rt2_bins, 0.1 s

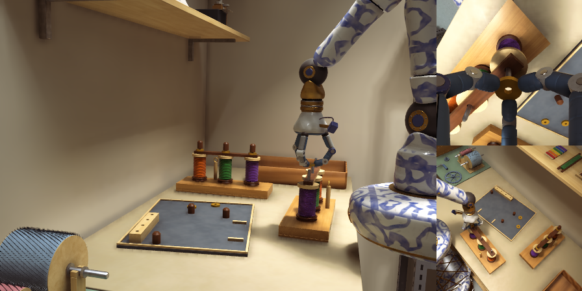R 338 -83 967, -1 0 -100, 98 20 -1, 23, tips 0 -20 132, 17 10 131, -17 10 132. Base. Camera 258 1121 1189, 27 -95 -14, -96 -27 2

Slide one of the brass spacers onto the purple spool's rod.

0 128 128 126 128 128 128 239 128 128 128 128 128 128 128 128 128 128 128 128
